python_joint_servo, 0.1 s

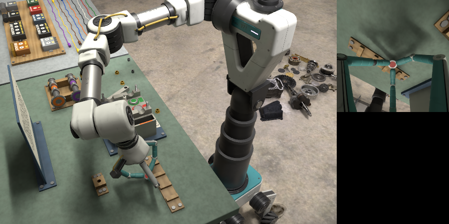R joints 89 12 -95 73 -78 88 -27, 488 90 0, -26 4 -97, -5 -100 -3, 18, tips 0 -15 167, 14 8 167, -14 8 167. Torso joints 330. Camera 760 571 777, -42 -60 -68, -82 57 0
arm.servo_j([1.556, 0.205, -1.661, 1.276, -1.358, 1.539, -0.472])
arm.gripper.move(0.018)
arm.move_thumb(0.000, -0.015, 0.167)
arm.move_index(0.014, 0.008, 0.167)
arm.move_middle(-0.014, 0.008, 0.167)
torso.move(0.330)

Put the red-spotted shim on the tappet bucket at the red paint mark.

arm.servo_j([1.580, 0.213, -1.647, 1.280, -1.342, 1.565, -0.472])
arm.gripper.move(0.003)
arm.move_thumb(0.000, -0.011, 0.165)
arm.move_index(0.008, 0.004, 0.164)
arm.move_middle(-0.008, 0.004, 0.164)
